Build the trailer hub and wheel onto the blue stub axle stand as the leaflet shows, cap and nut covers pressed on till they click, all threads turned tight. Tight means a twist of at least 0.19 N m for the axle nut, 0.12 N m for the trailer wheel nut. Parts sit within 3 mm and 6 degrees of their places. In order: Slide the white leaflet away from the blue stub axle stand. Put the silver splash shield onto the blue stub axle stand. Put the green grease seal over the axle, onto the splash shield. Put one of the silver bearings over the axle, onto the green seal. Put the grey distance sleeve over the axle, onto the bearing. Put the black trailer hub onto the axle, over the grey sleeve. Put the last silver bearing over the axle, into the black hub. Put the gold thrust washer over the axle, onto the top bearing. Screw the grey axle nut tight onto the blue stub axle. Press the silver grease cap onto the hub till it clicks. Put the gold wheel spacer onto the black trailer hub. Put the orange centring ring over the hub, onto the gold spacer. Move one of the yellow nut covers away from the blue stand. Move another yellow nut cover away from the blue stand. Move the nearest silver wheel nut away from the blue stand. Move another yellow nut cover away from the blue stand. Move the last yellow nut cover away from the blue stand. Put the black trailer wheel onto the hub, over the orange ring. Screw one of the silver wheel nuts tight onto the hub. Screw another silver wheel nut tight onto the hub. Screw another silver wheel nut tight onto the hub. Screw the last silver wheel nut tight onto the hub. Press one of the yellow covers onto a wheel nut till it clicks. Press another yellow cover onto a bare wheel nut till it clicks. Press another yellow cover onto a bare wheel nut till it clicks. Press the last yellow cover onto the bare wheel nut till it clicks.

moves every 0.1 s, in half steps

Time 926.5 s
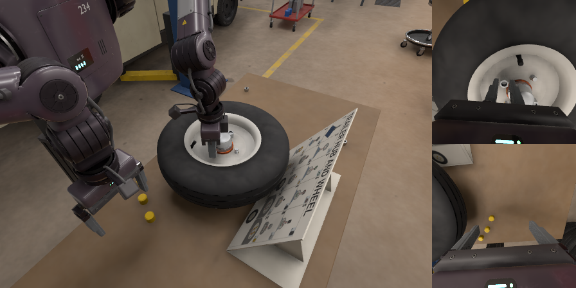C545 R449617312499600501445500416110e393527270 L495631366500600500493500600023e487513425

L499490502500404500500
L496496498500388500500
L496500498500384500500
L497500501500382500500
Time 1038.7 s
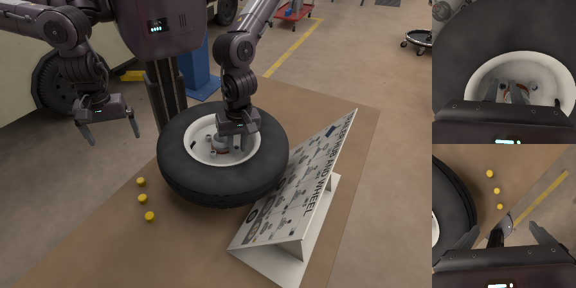C545 R428617367500600502402500479110e359527377 L513633368500600499404500472025e549524423

L506498507500390500500
L505498509500390500500e514526502
L505498509500390500500
L502498510500390500500
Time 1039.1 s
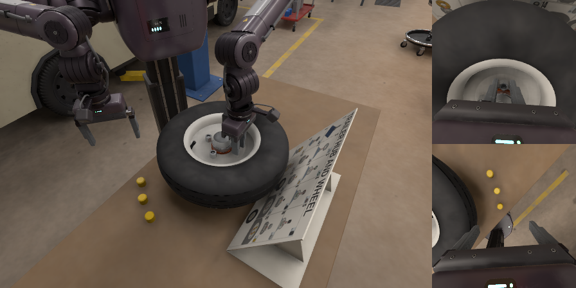C545 R428617367500600502402500479110e359527377 L514633369500600499456500410025e553531424

L502498510500390500500
L502500510500390500500e507528499
L500500509500398500484e503514499
L499498506500436500500e495504496
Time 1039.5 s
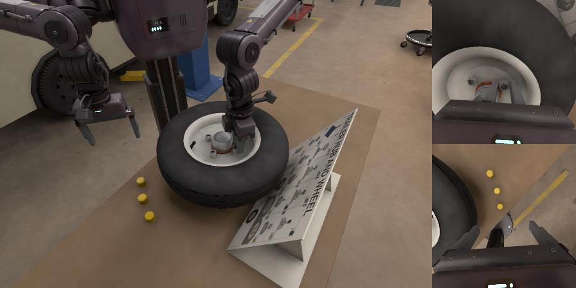C545 R429617367500600502402500479110e359527376 L514633371501600500535500406025e556536425

hold
L499498502500496500500
hold
hold
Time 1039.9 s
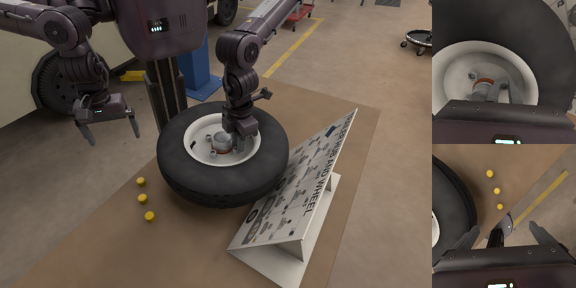C545 R428617367500600502402500479110e359527377 L514632371501600500545500411018e556536425

L501498503500510500500
L500498500500548500500
L501498498500588500500
L499498497500606500500e482474492
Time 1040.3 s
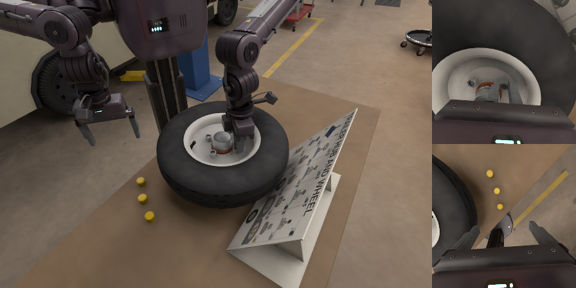C545 R429617367500600502402500479110e359527377 L514632370501600500512500401018e555534425

L499498497500610500500
L497498497500610500500
L496498498500610500500e477472492
L494498499500610500500
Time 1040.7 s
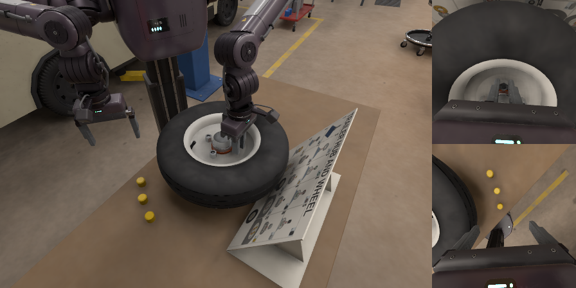C545 R428617367500600502402500479110e359527377 L514633369501600499434500425018e551527423

L494498499500610500500
L493498501500610500500
L493498501500604500510e485486495
L497498503502564501507
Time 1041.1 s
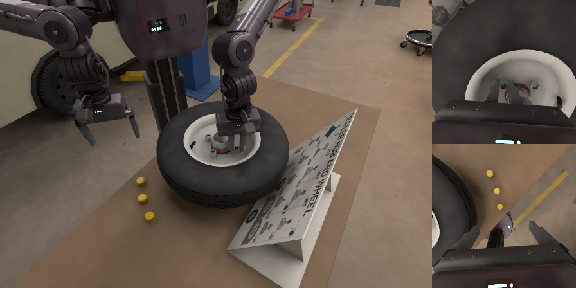C545 R428617367500600502402500479110e359527377 L512633368500600499400500497018e547522423

L498498504500522500500
hold
L501498503500490500500
L505498504499452502500
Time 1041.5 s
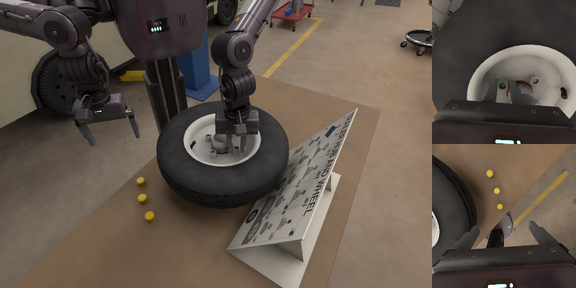C545 R428617367500600502402500479110e359527377 L512633368500600500400500504025e547522422

L507500503499412502500
L508500506500392500500
L508498506500390500500
L506498507500390500500
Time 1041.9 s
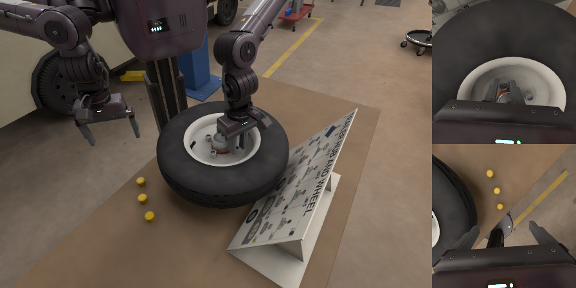C545 R428617367500600502402500479110e359527377 L513632369500600499423500436025e552529424

L503500508500390500500e511526500
L503500508500390500500
L502498510500390500500
L502498510500390500500e506522501
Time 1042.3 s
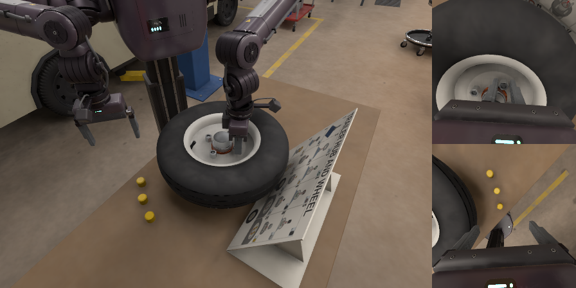C545 R428617367500600502402500479110e359527377 L514632370500600500497500400025e555535425

L500498509500398500484e500500500
L499498506500436500500
L498498504500478500500
hold
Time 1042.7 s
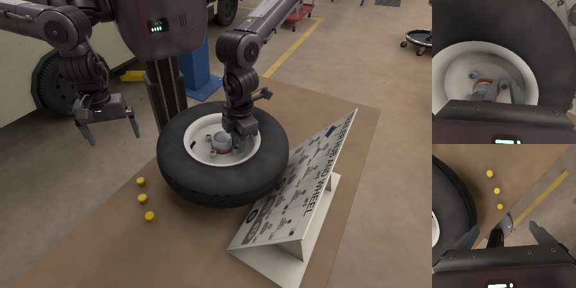C545 R428617367500600502402500479110e359527377 L514632371501600500545500411024e556535425

hold
hold
L500500504500508500500
L502500501500546500500
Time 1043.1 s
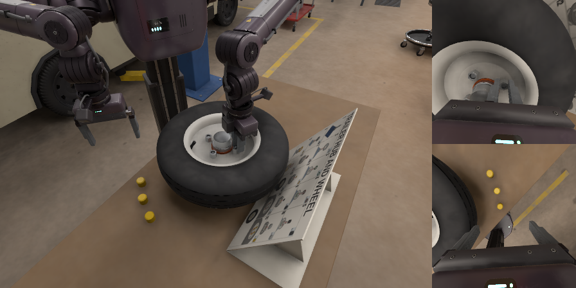C545 R428617367500600502402500479110e359527377 L514632371501600500543500410018e556535425

L503500499500588500500
L501500498500608500500e482474492
L499500497500610500500
L499500497500610500500
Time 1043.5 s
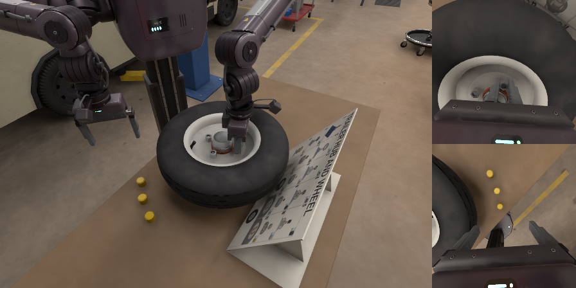C545 R428617367500600502402500479110e359527376 L514632370500600500480500402018e553530424

L497500497500610500500e475472491
L496500498500610500500
L494500499500610500500
L494500499500610500500
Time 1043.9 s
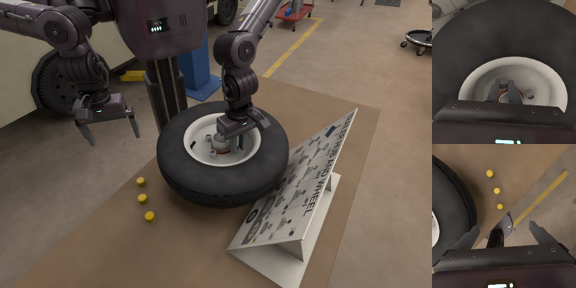C545 R428617367500600502402500479110e359527376 L513632368500600500409500458018e548524423

L495500502500602500510e488488497
L497500503500564500507
hold
hold
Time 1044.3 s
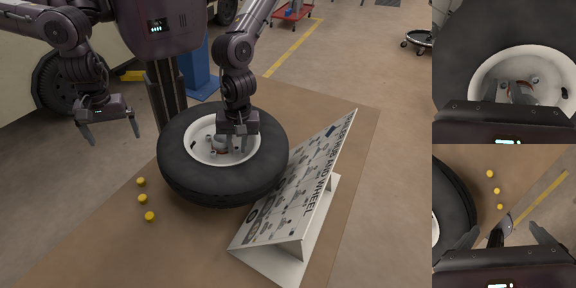C545 R428617367500600502402500479110e359527376 L512633368500600500400500506028e546522422

L499498502497492501500
L501498503497454501500
L507498503500412500500
L509500504500392500500
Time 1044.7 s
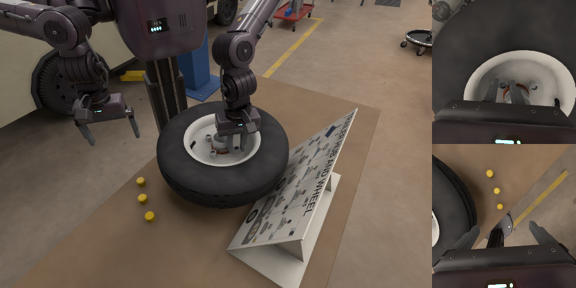C545 R428617367500600502402500479110e359527377 L513632368500600499404500472025e549525423

L508498506500390500500
L506498507500390500500e514528502
L505498509500390500500e511526500
L502498510500390500500e511528500
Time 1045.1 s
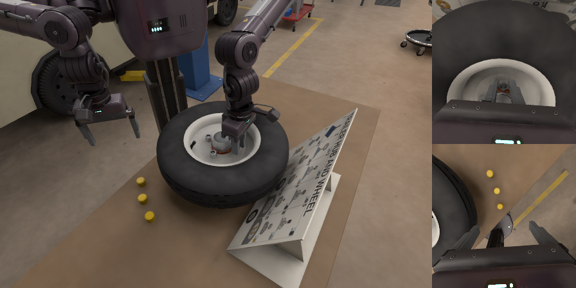C545 R428617367500600502402500479110e359527377 L514632369500600500456500410025e553531424

L502498510500390500500e511530500
L502500510500390500500e512528503
L500500509500398500484e499510497
L499500506500436500500e496494498
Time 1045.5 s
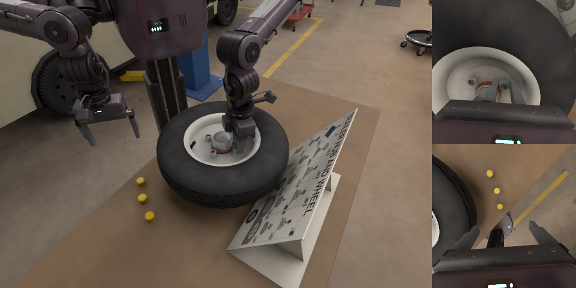C545 R429617367500600502402500479110e359527377 L514633371500600500536500407025e556535425

L498498504500478500500
hold
hold
hold
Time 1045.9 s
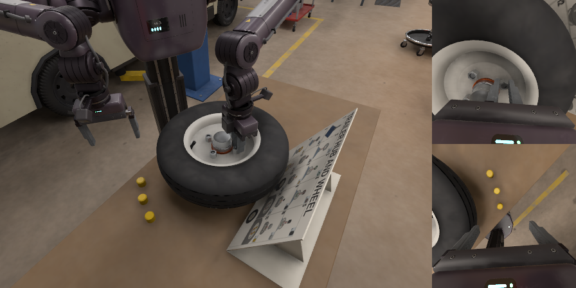C545 R428617367500600502402500479110e359527377 L514632371501600500545500410018e555534425

hold
hold
L502498501500546500500
L503498499500592500500
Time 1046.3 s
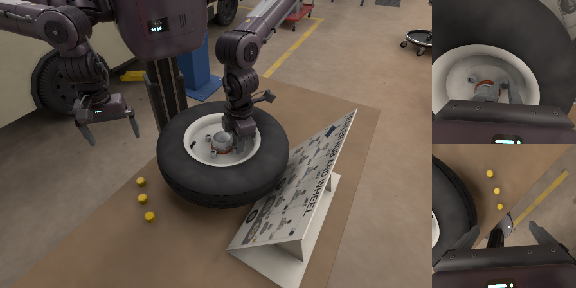C545 R428617367500600502402500479110e359527377 L514632370500600500522500402018e555534425

L502498496500608500500e483470494
L499498497500610500500
L499498497498612499500
L497498497498610499500
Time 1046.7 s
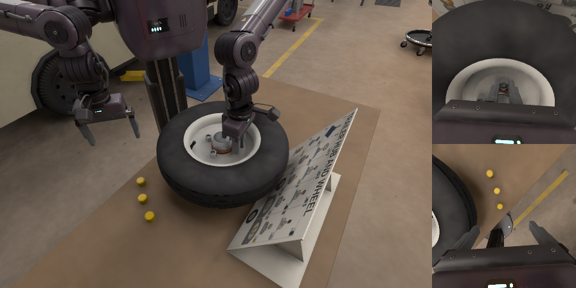C545 R428617367500600502402500479110e359527377 L514633369500600500442500418018e552528424

L496498498500610500500e475474491
L496498498500610500500
L494498499500610500500
L494498499500602500510e486490496
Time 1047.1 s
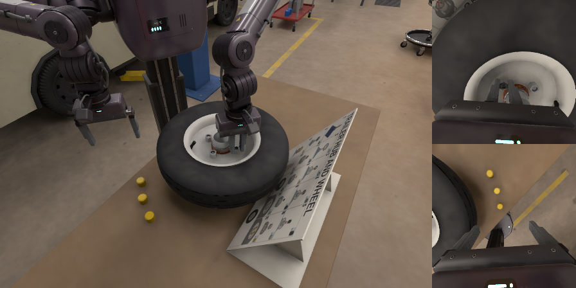C545 R428617367500600502402500479110e359527376 L513633368500600500401500488018e547522422

L497498501499564502507
L499498502499522502500
hold
L501500503500492500500
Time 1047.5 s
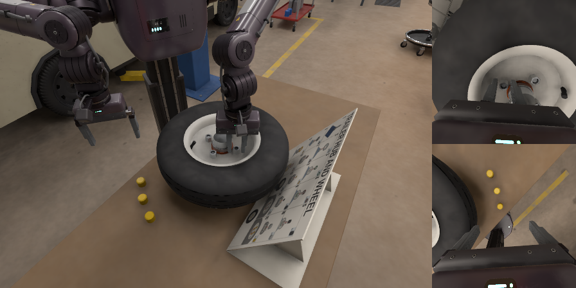C545 R428617367500600502402500479110e359527377 L512632368500600500400500506027e546521423

L503500503500460500500
L505498504498426499500
L506498505498412499500
L506500507500410500500
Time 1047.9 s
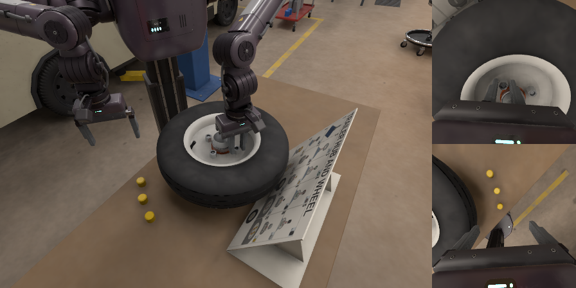C545 R428617367500600502402500479110e359527377 L513632368500600499411500454025e550525423

L506500505500408500500e512526499
L504498506500414500484e509520500
L502498505500446500500
hold
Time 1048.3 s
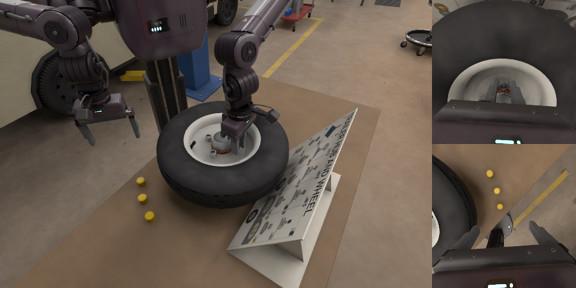C545 R428617367500600502402500479110e359527377 L514633369500600500445500417025e552530424

hold
hold
hold
L501498503500506500500
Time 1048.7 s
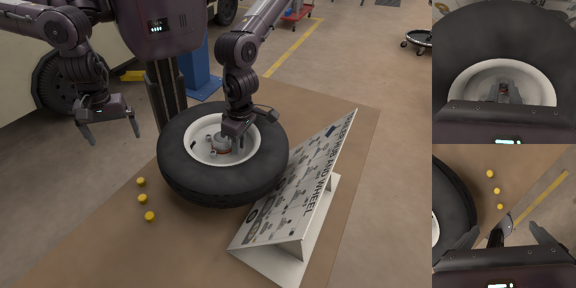C545 R428617367500600502402500479110e359527377 L514633369500600500444500417018e552530424

L499498502500536500500
L498498499500570500500
L497498501500586500500
L497498501500588500500e481478494
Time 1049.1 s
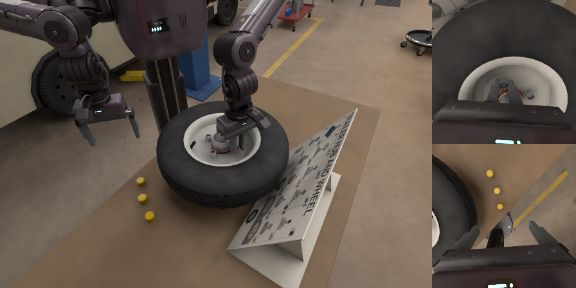C545 R428617367500600502402500479110e359527377 L513633369500600500410500456018e550527423

L497498503500586500500
L498498504500582500500
L498498504500552500500
hold
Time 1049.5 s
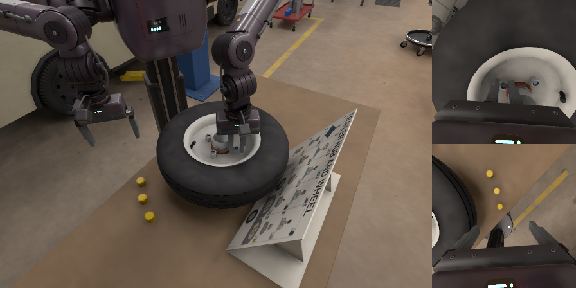C545 R428617367500600502402500479110e359527376 L512633368500600499400500500019e548523423

hold
L501498507500502500504
hold
hold
hold
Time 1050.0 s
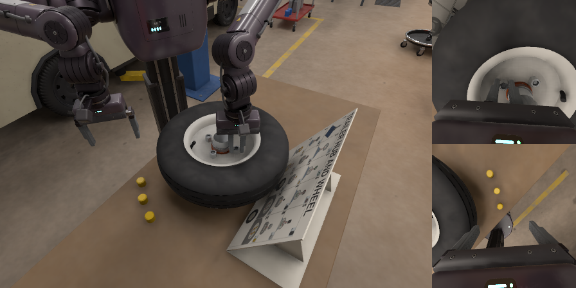C545 R428617367500600502402500479110e359527377 L512633368500600499400500501021e548523423

hold
hold
hold
hold
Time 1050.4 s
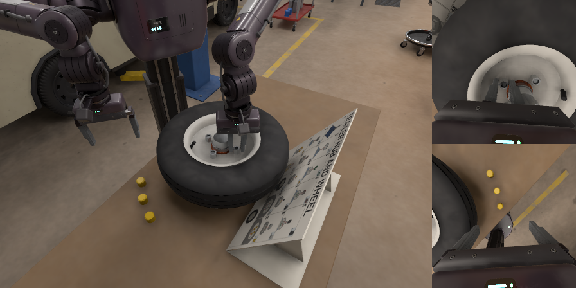C545 R428617367500600502402500479110e359527376 L513632369500600500400500501023e548523423

hold
L501472503e496482505
L502446505499500502505e498466514
L508434512
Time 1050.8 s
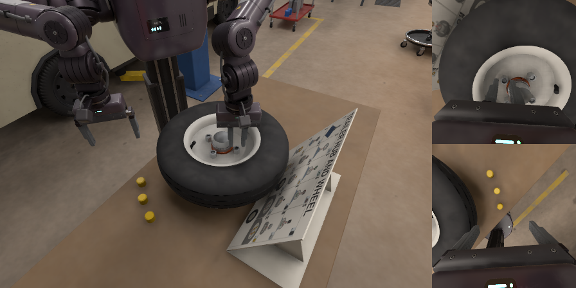C545 R428617367500600502402500479110e359526376 L513625369500600499400500501023e548518425

L518436523500498500514
L540444549500494500500
L563456574500492500520
L575468591500490500500
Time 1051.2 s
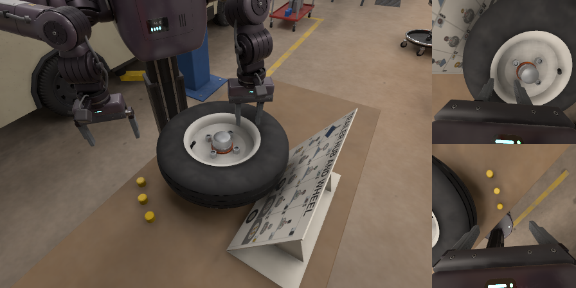C545 R428617367500600502402500479110e359526376 L523614381500600499400500497043e556511437

L580480595502490501505e571506596
L579496597502492501500e574530599
L579510597501492498500e569546601
L578528594501490498500
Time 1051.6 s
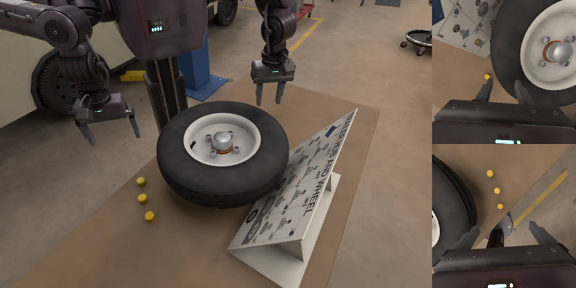C545 R429617367500600502402500479110e359527377 L540614401500600499401500490048e572516460

L574546588502490501500
L562566576502492501500e534562575
L552586565501492498500e529580557
L538602548501490498500e523590537
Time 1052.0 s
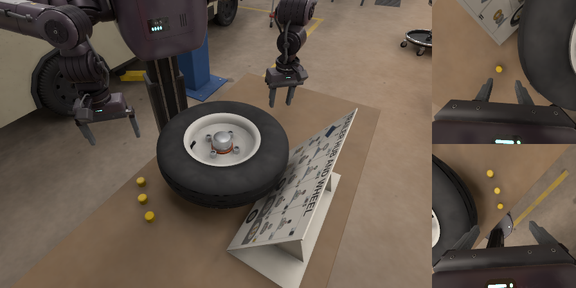C545 R429617367500600501402500479110e359527376 L553631417499600499401499483048e580530478

L524608530500490500500e514582517
L512598517e506566496
L504580506499496497500e503548484
L499560502
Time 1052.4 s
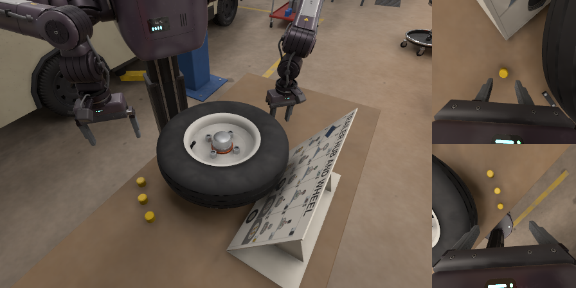C545 R429617367500600502402500479110e359526376 L556651420500600500402500478048e582545480

L497544501
L497522501
hold
L499498502
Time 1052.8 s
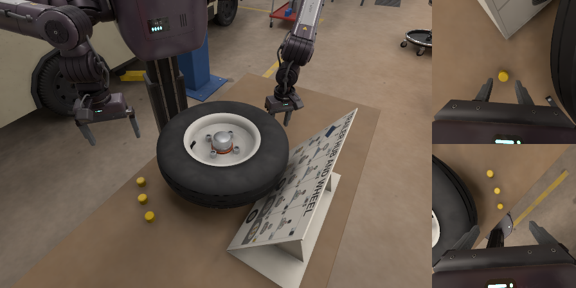C545 R429617367500600501402500479110e359527376 L556655420500600499402500478048e582548478

hold
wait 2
L497498501
L496498498
hold
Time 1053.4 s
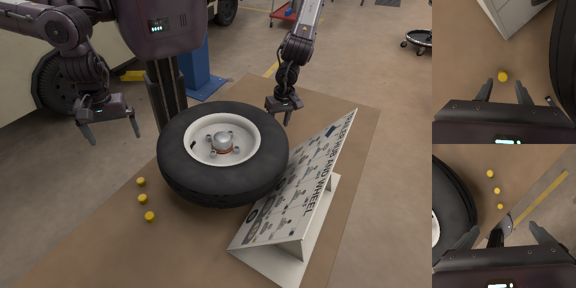C545 R429617367500600502402500479110e359527376 L555655419500600499402500478048e582548478

hold
hold
L500516504
L502534505
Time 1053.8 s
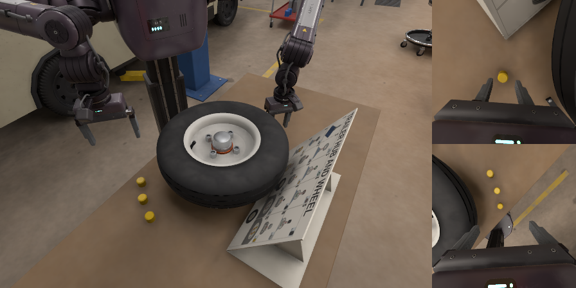C545 R429617367500600501402500479110e359527376 L555658420500600499402500478048e582548477

L503542503
L502538501
L501532503
L499526502
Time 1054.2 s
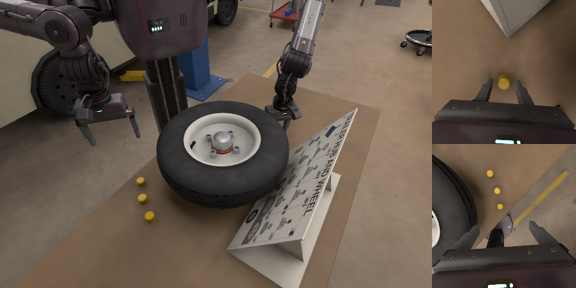C545 R429617367500600502402500479110e359527376 L556666420500600500402500478048e582551474

L499514502
hold
hold
L500498500500500500468
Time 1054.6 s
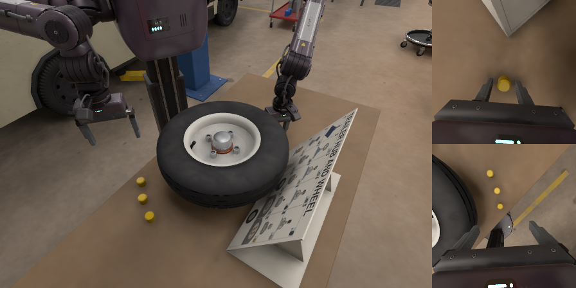C545 R429617367500600501402500479110e359527376 L556667420500600499402500478048e582552474

hold
hold
hold
hold
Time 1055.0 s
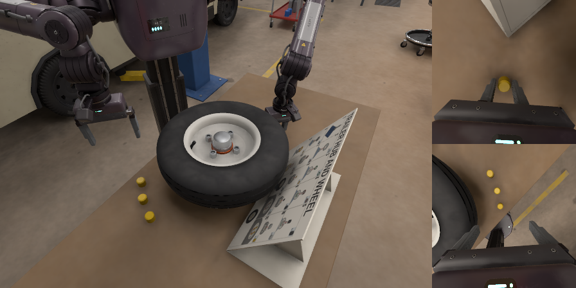C545 R429617367500600502402500479110e359527376 L556667420500600500402500478034e582552473

hold
hold
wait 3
L499474502
L499448502
